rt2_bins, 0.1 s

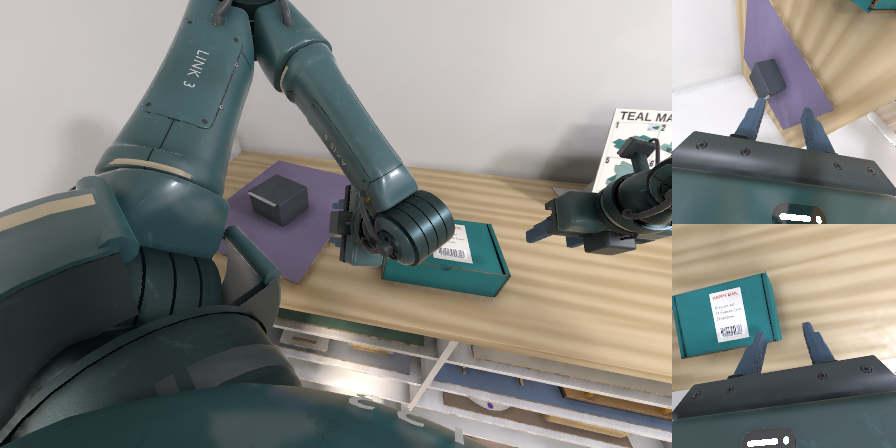R 557 40 178, 42 29 -86, 59 -81 1, 50. L 326 311 174, 23 77 -59, -51 -42 -75, 50. Base. Head 47 41. Camera 87 62 474, 51 55 -66, 73 -68 0

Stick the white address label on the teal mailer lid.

1 128 128 128 128 128 128 138 128 128 128 128 128 128 139 128 128 128 128 128
